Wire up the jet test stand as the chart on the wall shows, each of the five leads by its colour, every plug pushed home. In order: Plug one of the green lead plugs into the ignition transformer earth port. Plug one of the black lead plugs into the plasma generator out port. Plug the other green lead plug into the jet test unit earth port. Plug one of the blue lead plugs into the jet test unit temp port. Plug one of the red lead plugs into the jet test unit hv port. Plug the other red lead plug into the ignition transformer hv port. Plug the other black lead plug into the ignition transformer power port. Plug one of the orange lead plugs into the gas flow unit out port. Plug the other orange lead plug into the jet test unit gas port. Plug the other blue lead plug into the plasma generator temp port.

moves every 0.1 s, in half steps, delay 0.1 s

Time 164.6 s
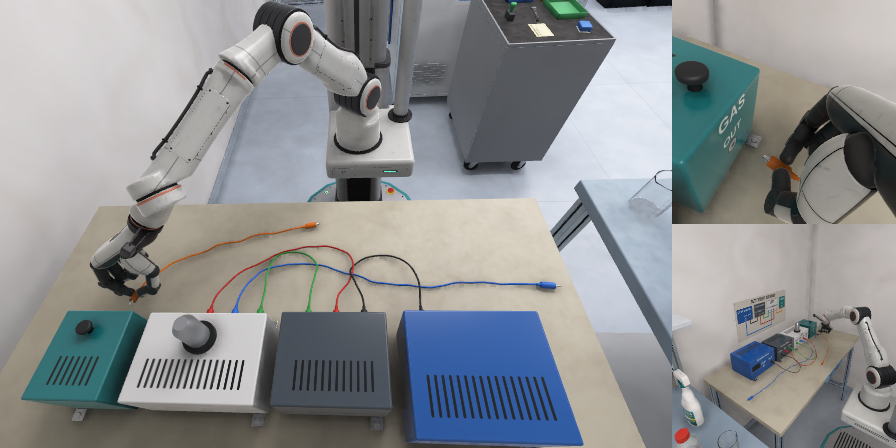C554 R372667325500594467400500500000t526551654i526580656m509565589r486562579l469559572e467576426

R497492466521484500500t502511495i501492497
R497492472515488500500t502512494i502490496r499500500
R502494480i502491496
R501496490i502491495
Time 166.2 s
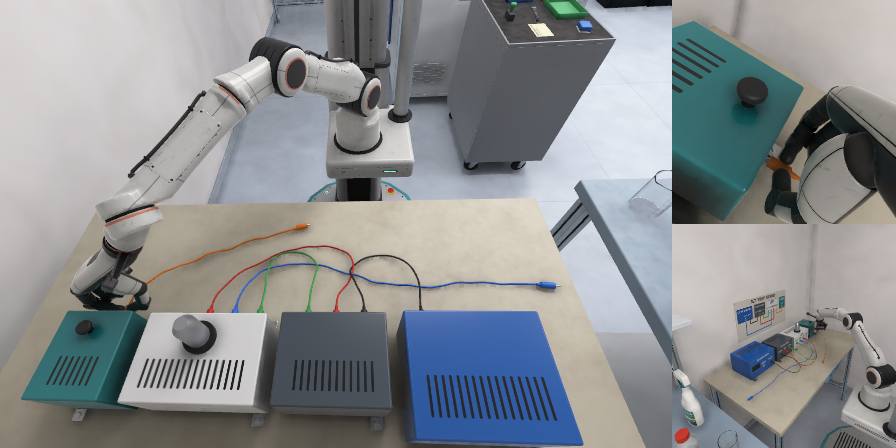C554 R371666316503598480400502494000t525551654i526580656m509565589r485561579l469559572e464586417

Rt503512493i502490495
Rt503514492i502489494
Rt503516492i502487494
Rt504518491i503485492
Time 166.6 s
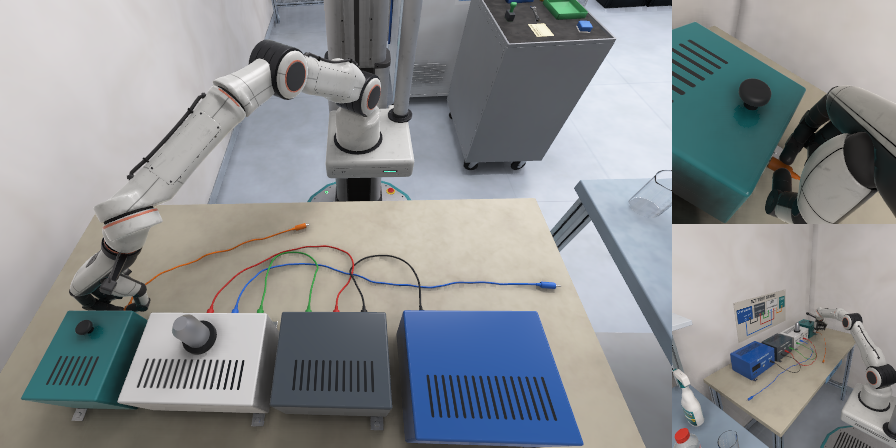C554 R371666315503598480400502494000t525552654i526580656m509565589r485561579l469559572e464587417

R505496495t504518490
R507496491
R508498488i503484491
R508498486
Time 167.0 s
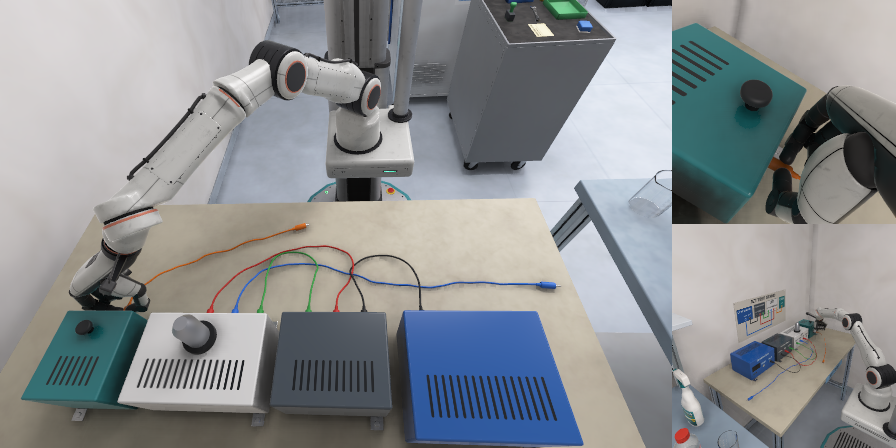C554 R371666315503598480400502494000t525552654i526580656m509565589r485561579l469559572e464588417

R507498483
R507496481
R507498483496500501500
R508498488487500501500
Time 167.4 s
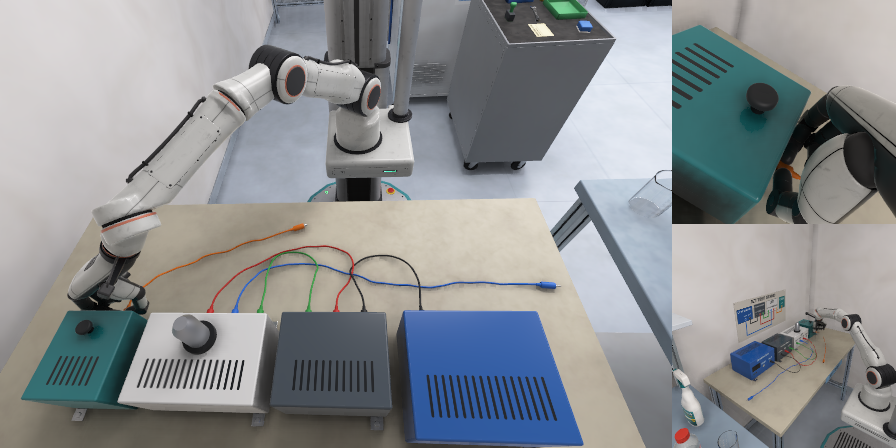C554 R371666313503598478400502495000t524552654i527580656m509565589r485561579l469559572e464588416

R507498490482498499500t503517491i503483490
R507498491478498498500
R507498491482498499500
hold
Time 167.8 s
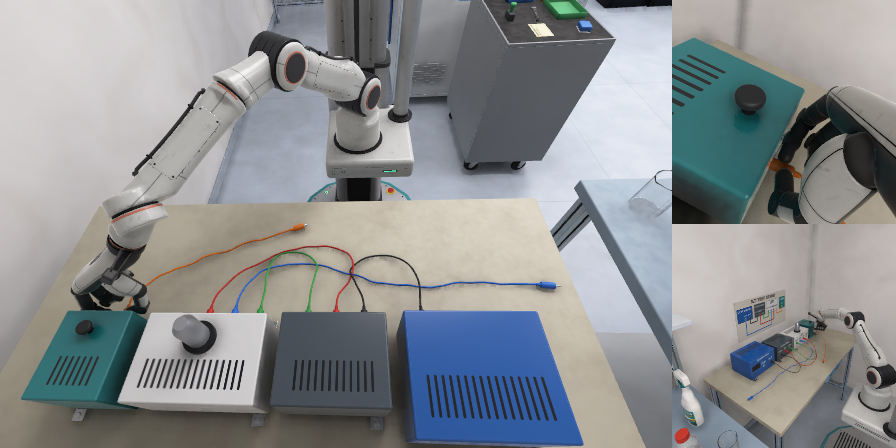C554 R371667313504594465400502495000t523552654i529580657m509565589r485561579l469559572e464583420

R510494488498498501500
R510494488
hold
R508494494
R506496502
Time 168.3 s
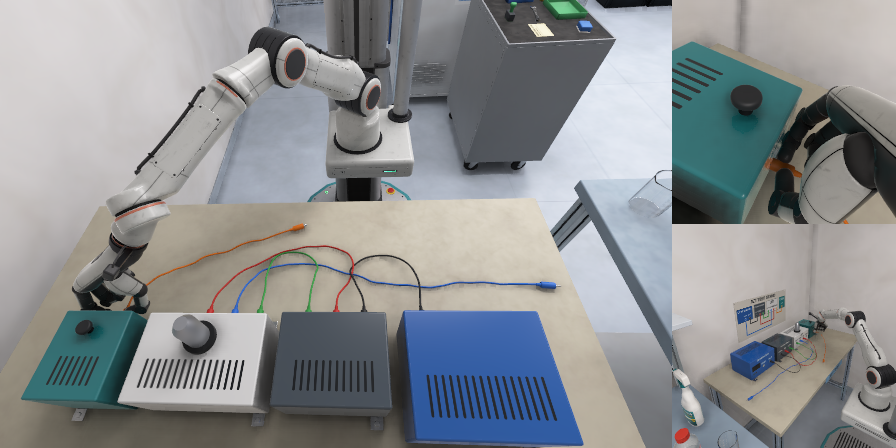C554 R371667313504593464400502495000t523553653i529581657m509565589r485561579l469559572e464582421

R505496505
hold
hold
Rt503512494i500484490
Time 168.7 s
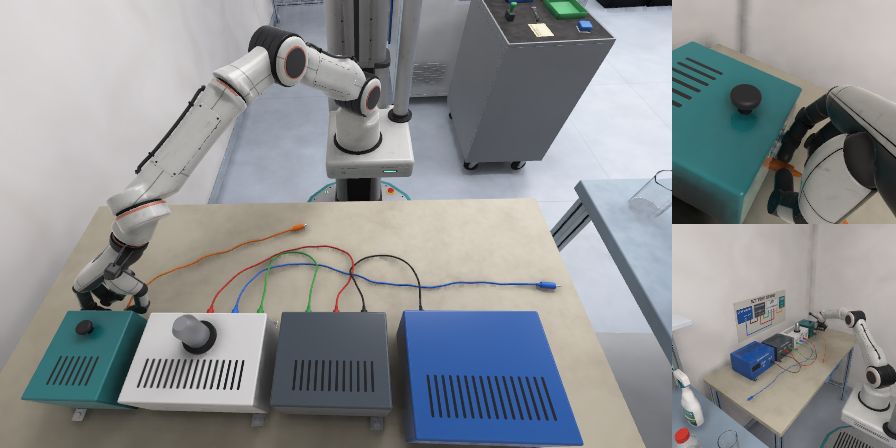C554 R371667313504593464400502494000t523553654i529581658m509565589r485561579l469559572e465582421

R504496499t501504498i499495497l500500501
Rt500499500i500501500l500500501
R504496499t500499500i501502500l501500500
Rt500498500i501502500l501500500
